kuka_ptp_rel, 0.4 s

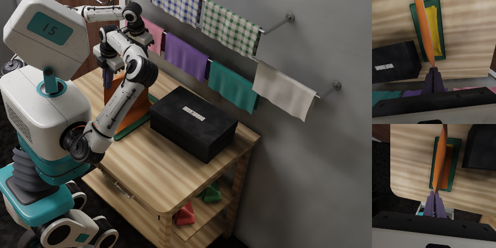R joints 139 6 -107 97 141 -72 70, 331 63 232, -1 12 -99, 12 -99 -12, 3. L joints 107 24 -82 79 96 -97 -117, 543 93 226, 19 -8 -98, -10 99 -10, 3. Torso joints 279. Base. Camera -470 -1209 1480, 50 51 -70, 75 -65 7

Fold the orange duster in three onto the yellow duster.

R: PTP_REL {A1 -1.41, A2 -3.78, A3 0.17, A4 -1.74, A5 -0.78, A6 1.69, A7 1.62}
R: GRIP(5.2)
L: PTP_REL {A1 -1.52, A2 4.21, A3 0.07, A4 4.04, A5 -0.74, A6 0.66, A7 -0.39}
L: GRIP(0.0)
